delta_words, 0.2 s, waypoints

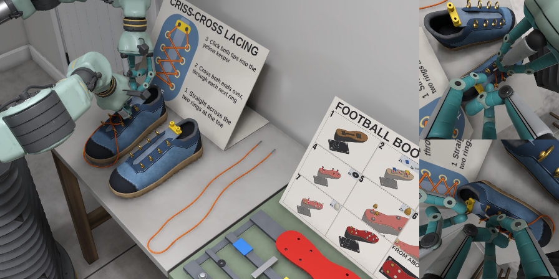R -216 871 1028, 19 83 52, -64 51 -58, 10, tips 0 24 111, 6 5 145, -4 5 145. L -196 843 1068, -5 91 -42, -62 -35 -70, 21, tips 0 -28 102, 12 -7 147, -12 -6 147. Base. Camera 1000, 0 70 72, 100 0 0

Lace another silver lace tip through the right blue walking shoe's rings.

R right 1 up 8 away 2 ccw 5 tipright 6 open 5t500500500i484496490m516497490 L left 7 up 7 away 1 tipnear 2 tipright 1 close 1t500500500i501500500m499500500 B500500500
